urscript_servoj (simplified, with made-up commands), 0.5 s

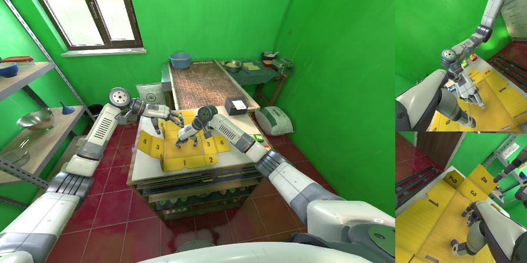R joints 48 18 -46 80 71 -80 -48, 557 -20 24, 1 0 -100, 1 100 0, 43, tips 16 7 119, 15 86 119, 6 44 74, -10 40 66, -21 39 60. L joints 51 22 -32 84 89 -85 -50, 564 47 158, 0 -31 -95, 2 95 -31, 96, tips 15 12 123, 23 -102 125, 6 -105 125, -10 -40 67, -21 -39 60. Torso joints 720. Base. Head -9 46. Camera 125 -12 573, 69 -10 -72, -15 -99 0
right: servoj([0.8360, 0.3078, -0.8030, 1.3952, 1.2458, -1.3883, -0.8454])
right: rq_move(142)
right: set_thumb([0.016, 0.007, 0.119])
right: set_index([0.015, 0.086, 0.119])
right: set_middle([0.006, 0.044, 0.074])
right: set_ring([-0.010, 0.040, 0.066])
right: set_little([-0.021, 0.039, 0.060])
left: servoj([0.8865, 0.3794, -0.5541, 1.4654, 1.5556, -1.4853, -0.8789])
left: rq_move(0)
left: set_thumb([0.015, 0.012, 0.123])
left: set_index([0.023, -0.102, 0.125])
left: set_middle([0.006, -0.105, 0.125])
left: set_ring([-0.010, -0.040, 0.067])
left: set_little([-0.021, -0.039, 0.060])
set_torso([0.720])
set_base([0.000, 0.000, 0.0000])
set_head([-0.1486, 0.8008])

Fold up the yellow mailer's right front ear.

right: servoj([0.8269, 0.3157, -0.7953, 1.3905, 1.2647, -1.3928, -0.8639])
right: rq_move(165)
right: set_thumb([0.015, 0.013, 0.111])
right: set_index([0.015, 0.080, 0.112])
right: set_middle([0.006, 0.044, 0.075])
right: set_ring([-0.010, 0.040, 0.067])
left: servoj([0.8908, 0.3761, -0.5551, 1.4536, 1.5563, -1.4867, -0.8836])
left: rq_move(39)
left: set_thumb([0.015, 0.001, 0.124])
left: set_index([0.024, -0.092, 0.125])
left: set_middle([0.006, -0.094, 0.125])
set_torso([0.719])
set_base([0.000, 0.000, -0.0001])
set_head([-0.1465, 0.8006])
